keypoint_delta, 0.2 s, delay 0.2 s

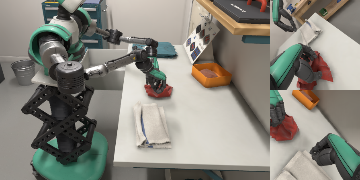R 115 595 1008, -1 100 1, 95 1 31, 0, tips 13 45 122, 23 51 126, 3 51 126, -13 51 121, -27 53 109. L 93 661 1225, 1 100 -9, 5 9 99, 44, tips 15 -17 124, 21 -76 126, 4 -76 125, -12 -76 122, -28 -79 109. Base. Camera 1520, 1 51 86, 100 -2 0

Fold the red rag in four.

R500500500496500499504500502t500501500i499498500m500499499l500500500 L497541509513502492497496485t500500500i500500500m500499500r500499500l500500500 B500500500
